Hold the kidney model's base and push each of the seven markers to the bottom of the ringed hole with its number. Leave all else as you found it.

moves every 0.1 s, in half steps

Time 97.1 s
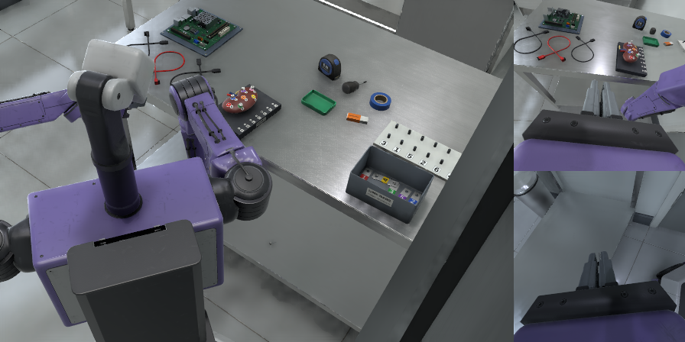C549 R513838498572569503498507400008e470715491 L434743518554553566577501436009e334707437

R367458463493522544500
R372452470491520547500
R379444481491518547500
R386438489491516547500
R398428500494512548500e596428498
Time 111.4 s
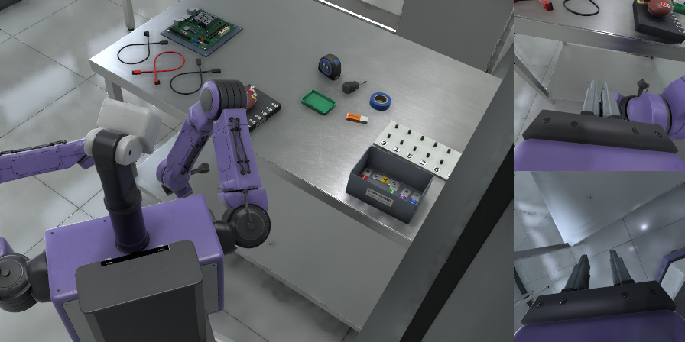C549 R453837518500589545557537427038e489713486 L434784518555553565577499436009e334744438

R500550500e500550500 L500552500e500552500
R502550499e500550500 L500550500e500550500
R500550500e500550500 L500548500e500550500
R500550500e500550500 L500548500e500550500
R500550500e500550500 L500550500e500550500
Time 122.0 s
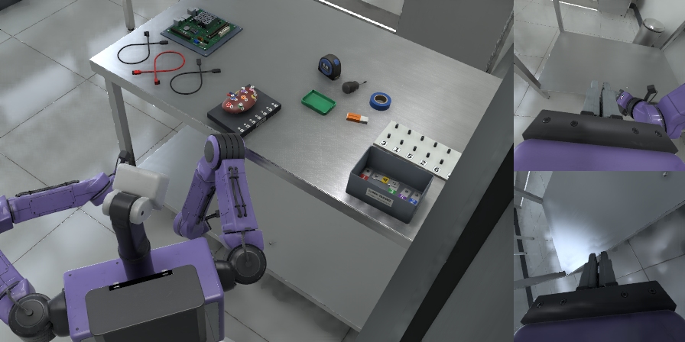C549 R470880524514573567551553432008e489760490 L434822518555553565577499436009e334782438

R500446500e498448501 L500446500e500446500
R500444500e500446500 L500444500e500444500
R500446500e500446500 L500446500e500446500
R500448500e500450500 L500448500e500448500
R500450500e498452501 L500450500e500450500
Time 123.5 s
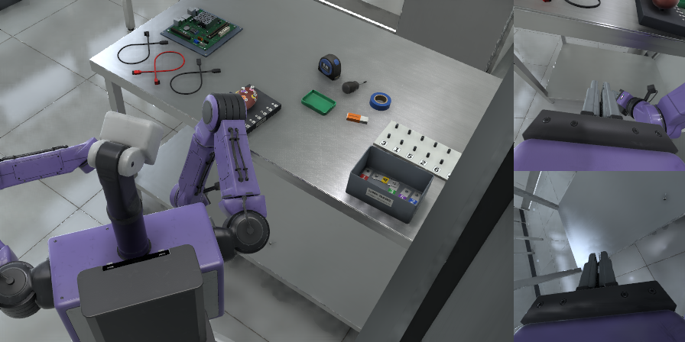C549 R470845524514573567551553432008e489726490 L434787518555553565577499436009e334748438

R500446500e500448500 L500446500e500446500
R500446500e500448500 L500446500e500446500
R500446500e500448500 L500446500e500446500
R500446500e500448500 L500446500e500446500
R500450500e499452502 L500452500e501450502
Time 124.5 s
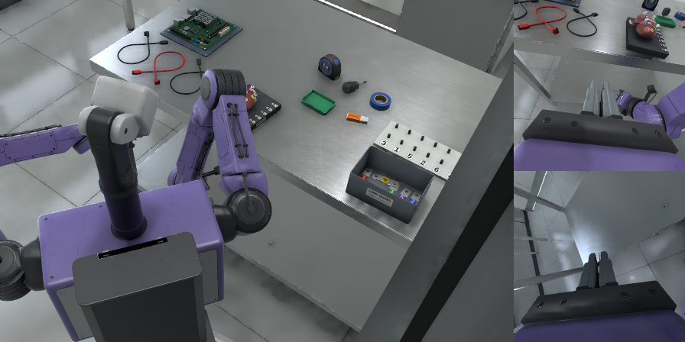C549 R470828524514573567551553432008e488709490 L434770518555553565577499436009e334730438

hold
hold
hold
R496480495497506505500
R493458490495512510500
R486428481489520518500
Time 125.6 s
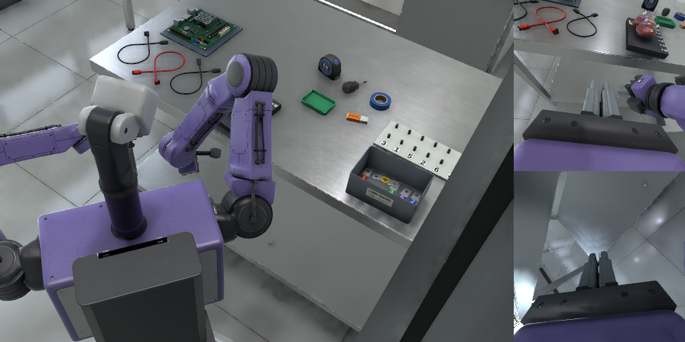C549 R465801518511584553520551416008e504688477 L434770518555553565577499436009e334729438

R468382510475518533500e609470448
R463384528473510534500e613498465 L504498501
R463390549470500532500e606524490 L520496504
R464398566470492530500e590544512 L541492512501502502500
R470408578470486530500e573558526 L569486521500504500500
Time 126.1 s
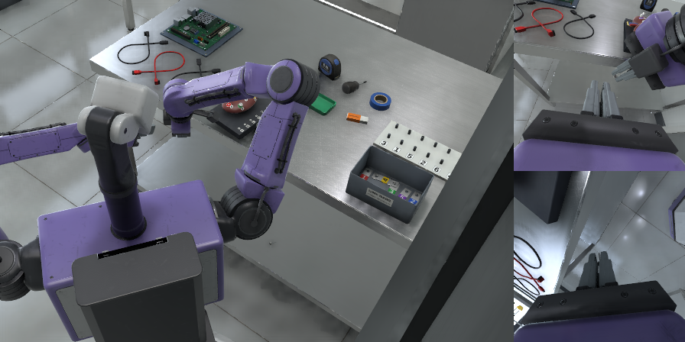C549 R457777526492594534507535407008e526687471 L438769519555553565576500436009e336729440

R483416581470484532500e560564532 L590480529502504499500
R509420577473486534500e562566525 L608476532502504499500
R538424568475488535500 L615474534502504499500
R569432554478494536500 L617474533502506499500
R592442541481498535500 L617474533504506499500
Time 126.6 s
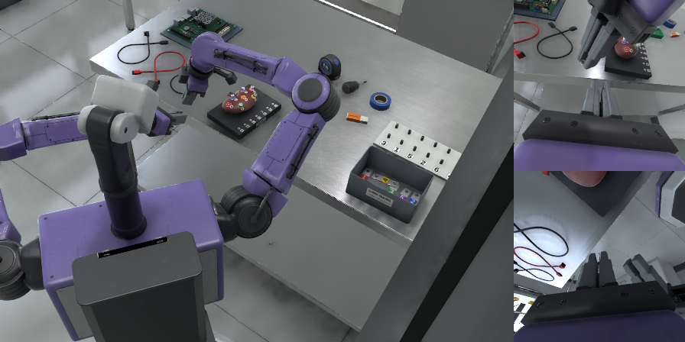C549 R462761540466593514509518402008e540700475 L461764526557552563574500433009e353727452

R608452525485502534500 L614476532
R615460515489506531500 L610476531503504497500
R620464509488508529500 L594480526
R621468507489508526500 L574482521501504498500
R621470505489508524500 L543490512
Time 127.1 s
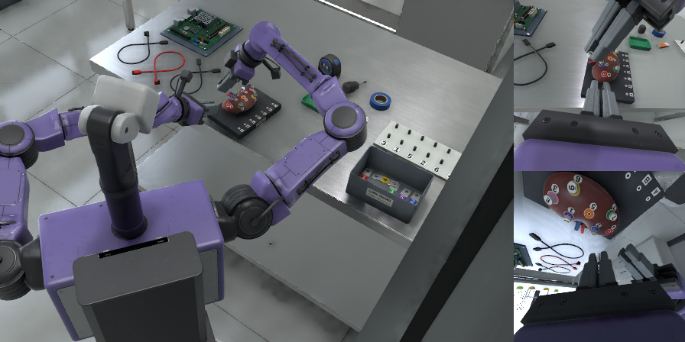C549 R488753543446584509501511401008e557714467 L482760532560551562572500431009e373726459

R614476503490508522500 L521494506
R589492502491506517500
R559510503493504512500
R528518504
R511516503
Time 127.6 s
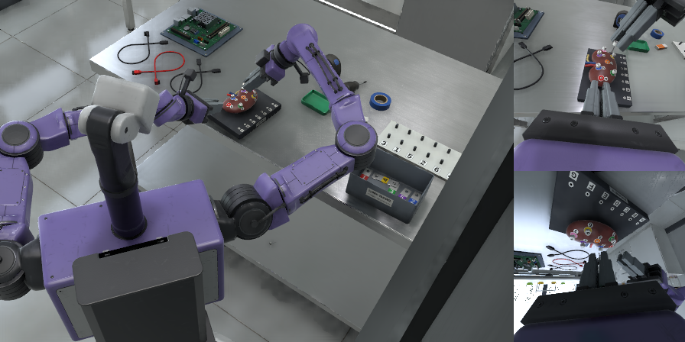C549 R503752544437577507497506400008e564723462 L483760532560550562572500430009e376727459

R502510499
hold
hold
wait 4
R498498501
hold
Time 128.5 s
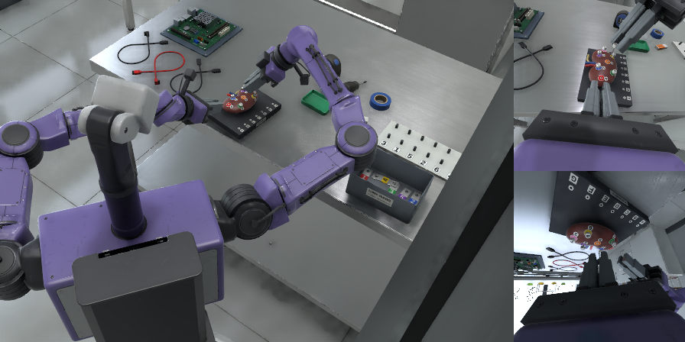C549 R503753544437578507496506400008e564724462 L483760532560550562572500430009e376727459

hold
hold
R498514501 L503514503
R498524501 L507528508
R498528501 L510540512
R498522501 L510540512
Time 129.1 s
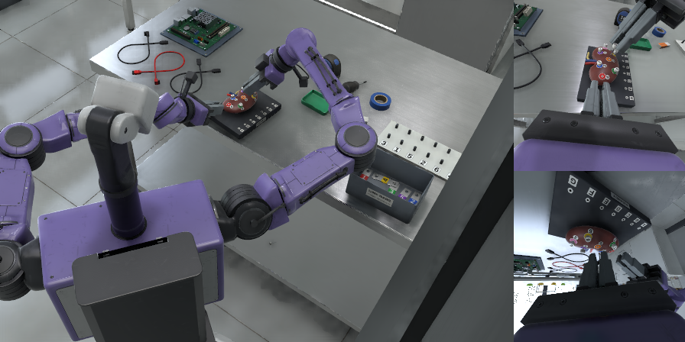C549 R502756544437578507497506400008e564724462 L484762533560550562572500430009e377729460

L507534508
L503526503
L501520502
L500516500
L500510500
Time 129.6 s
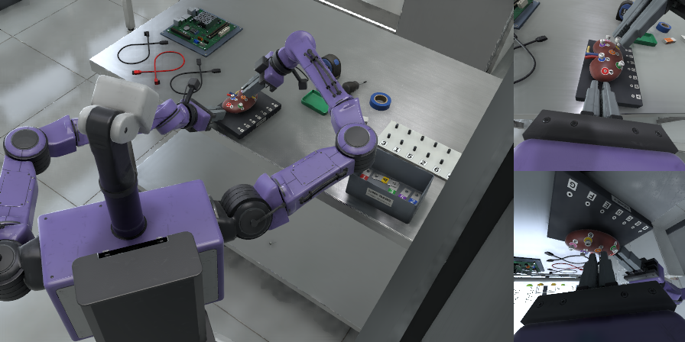C549 R502758544437578507496506400008e564725462 L485769534560550562572500430009e379732460

hold
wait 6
R501500502
R501502502
hold
R501502502
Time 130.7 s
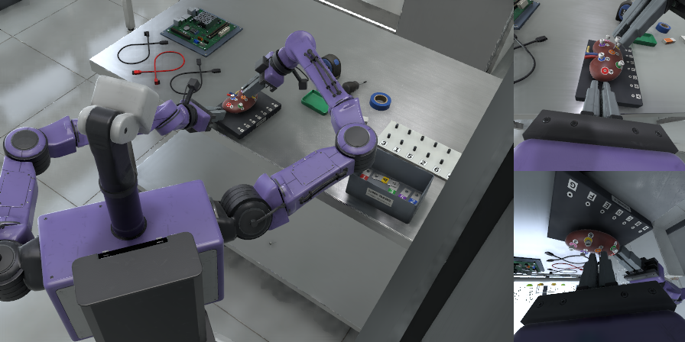C549 R502758544437578507496506400008e564725462 L485769534561550562572500430009e379733460

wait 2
R501502502
R501506504
hold
R501506504
R499506502
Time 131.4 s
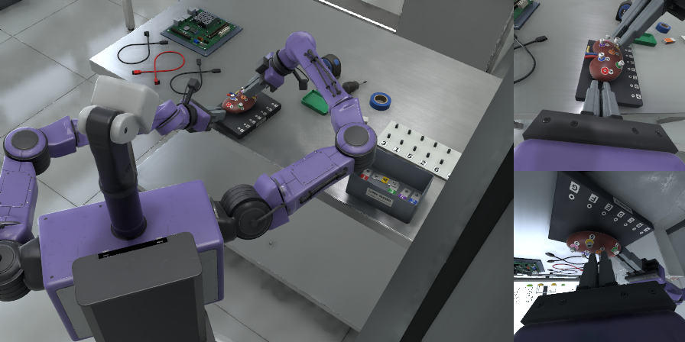C549 R502759545437578507496506400008e564725462 L485769534561550562572500430009e379733460

R499508502
R498512501
R500514500
hold
hold
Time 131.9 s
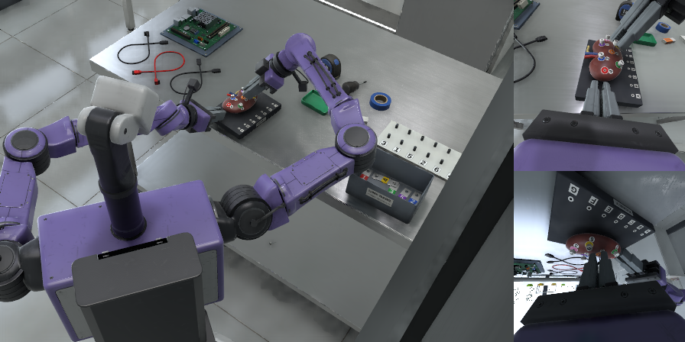C549 R502760545437577507496506400008e564725462 L485769534560550562572500430009e379733460

hold
R501502502
hold
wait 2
R501500502500500500510
R501500502500500500507
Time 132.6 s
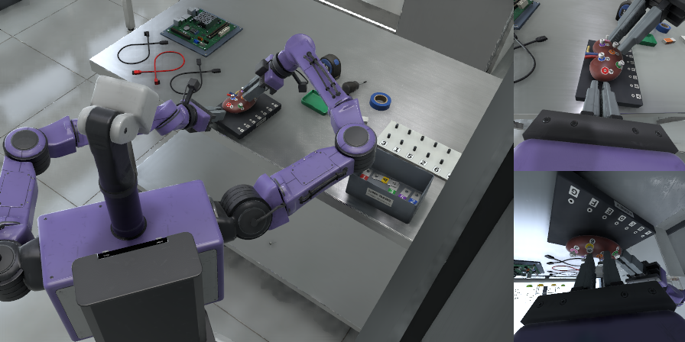C549 R502761545437578507497506400018e564725462 L485769534560550562572500430009e379733460

hold
hold
R498498501
R494486500
R487472500
R479466498e494490506
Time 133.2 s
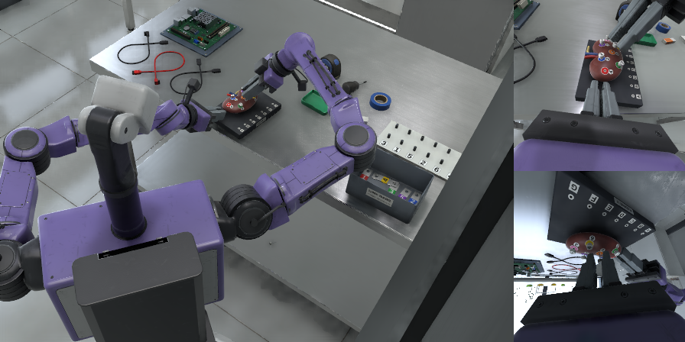C549 R502759545437578507497506400015e564724462 L485769534561550562572500430009e379732460

R475470499
R481484500
R490492501
hold
R500500500500500500485
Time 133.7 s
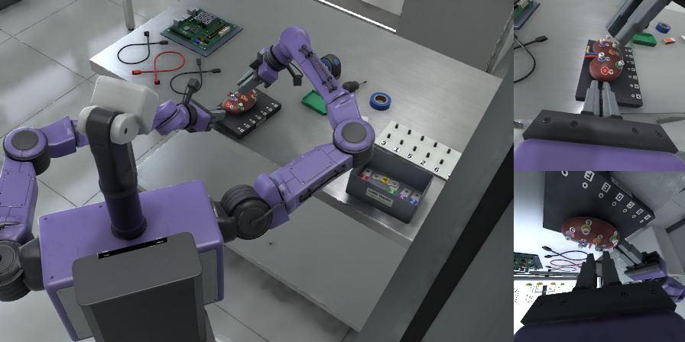C549 R498755545437578507497506400015e563723463 L485769534561550562572500430009e379733460

hold
hold
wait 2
R499506502
R499514502
R499520502
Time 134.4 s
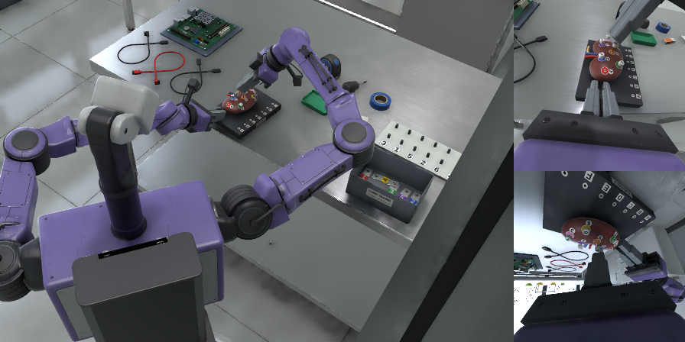C549 R498756545437578507497506400000e563723463 L485769534560550562572500430009e379733460

R499522502
R499518502
R498516501
hold
R500508500
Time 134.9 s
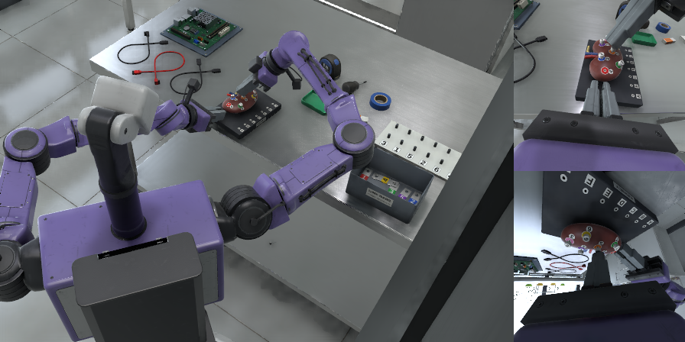C549 R498758545437578507497506400000e563724463 L485769534560550562572500430009e379733460

hold
hold
R502484499 L494482495
R496464495499498498538 L483460486
R466462479496494493500 L453440477501498502500
R429478459493490485500 L420438464501496502500
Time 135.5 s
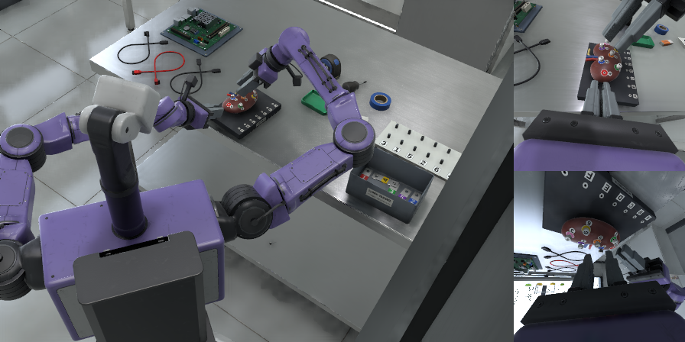C549 R497754544438578506498506400038e562722464 L482764533560550562572500430009e375729459

R400506447490486480500 L390450461498496501500
R389528444489486478500 L375464461496496501500
R389542444489484476500 L369474463496496501500
R390548442489484476500 L369476463497494503500
R394556441490486476500e435454541 L369478461
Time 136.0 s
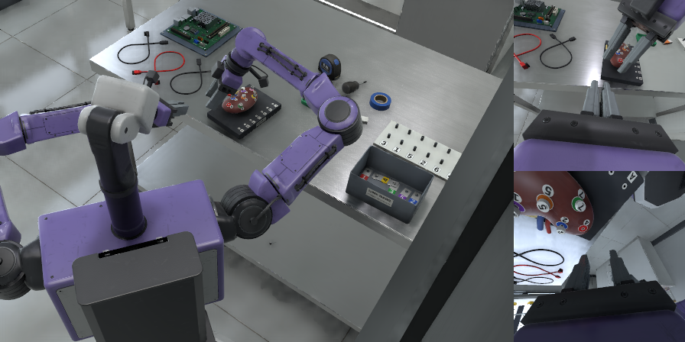C549 R475759533452587493509497400038e553710470 L457756525557551564574500433009e352723450

R400566439494490475500e433460540 L371480462497494503500
R415582440499494469500e431464536 L388484468
R432596441502498466500 L410486473
R453608443506504465500 L445492484498498501500
R473618448512510463500
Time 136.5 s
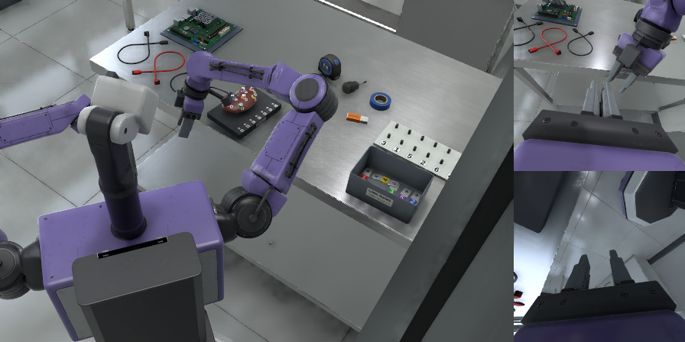C549 R457777520473596490511493401038e537702478 L435752518555553565576500435009e335721437

R496624453516514464500
R512626459520516463500e414468518
R529626464520514463500
R539626471520512463500
R552624480519508461500
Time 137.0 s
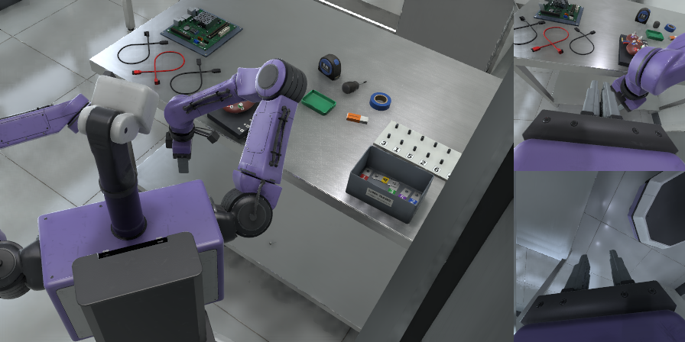C549 R460804512501600504500504400038e518696482 L434752518554553565577500436009e334721436

R562622489517504459500e379514527
R570618497515500460500e384534530
R576614504513498460500e392552531
R583608510510494459500e403564530
R588604515509492460500e413578529
